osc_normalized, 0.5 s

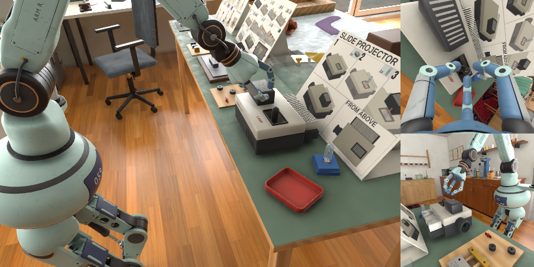R 576 94 177, 63 11 -77, 60 -70 38, 27, tips 0 -23 145, 18 10 145, -18 11 145. Base. Camera 375 -654 597, 0 80 -59, 100 -6 -7

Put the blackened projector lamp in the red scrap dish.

[-0.038, -0.168, -0.124, 0.190, -0.346, -0.174, 0.54, 0.000, 0.000, 0.000, 0.000, 0.000, 0.000, 0.000, 0.000, 0.000, 0.000, 0.000, 0.000]
